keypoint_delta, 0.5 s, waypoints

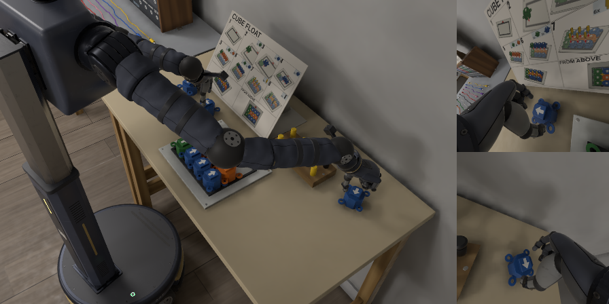R 382 1008 791, 0 100 0, 98 0 22, 41, tips 15 8 124, 15 85 126, 6 43 74, -10 41 66, -21 39 59. L -80 1008 1201, 0 100 0, -23 0 -97, 41, tips 15 -8 124, 15 -85 126, 6 -43 74, -10 -40 66, -22 -39 59. Camera 1089, 0 74 68, 100 0 0

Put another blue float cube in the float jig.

R500500500504500501495500499t500500500i500499500m500500500r500500500l500500500 L501533501501499506498499494t500496500i500504500m500500501r500500501l500500500
